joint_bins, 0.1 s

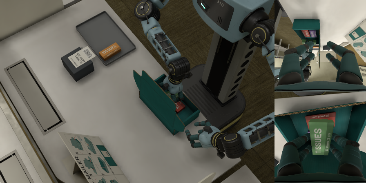R joints 62 -4 -85 82 53 -93 -3, 400 107 854, 13 -2 -99, 6 100 -1, 44, tips 19 -28 131, 19 32 131, -19 31 131, -19 -29 131. L joints 24 73 -24 90 119 -81 -172, 458 334 965, 9 -70 -71, 100 9 3, 32, tips 19 24 131, 19 -24 131, -19 -24 131, -19 24 131. Torso joints 711. Base. Camera 948 687 2316, -27 -41 -87, -82 57 -2

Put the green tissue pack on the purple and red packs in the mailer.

128 125 128 124 128 129 125 68 128 128 128 128 128 128 128 128 128 128 128 128 128 128 128 128 128 128 128 75 128 128 128 128 128 128 128 128 128 128 128 128 128 128 128 128
